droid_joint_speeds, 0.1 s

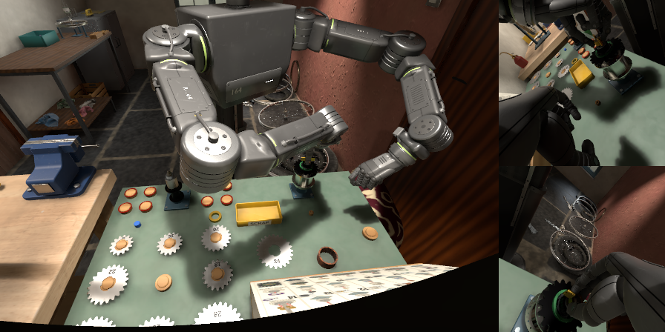R joints 74 18 -96 108 101 -59 -53, 303 74 950, 0 0 -100, -71 71 0, 10, tips 13 25 104, 20 47 105, 5 49 105, -8 36 47, -18 35 43. L joints 82 41 -104 87 124 -64 -88, 468 132 929, 0 0 -100, 50 87 0, 19, tips 14 -18 91, 14 -61 92, 5 -36 62, -9 -33 55, -18 -33 50. Torso joints 789. Base. Camera 637 -395 1404, -60 44 -66, 59 80 0

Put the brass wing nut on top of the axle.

[0.03, 0.12, -0.07, 0.23, -0.36, 0.34, 0.81, 1.00, 0.000, 0.000, 0.000, 0.000, 0.000, 0.000, 0.000, 0.000, 0.000, 0.000, 0.000, 0.000, 0.000, 0.000, 0.000, 0.00, 0.00, 0.00, 0.01, 0.00, 0.00, 0.01, 0.77, 0.000, 0.000, 0.000, 0.000, 0.000, 0.000, 0.000, 0.000, 0.000, 0.000, 0.000, 0.000, 0.000, 0.000, 0.000, 0.000, 0.000, 0.000, 0.00]
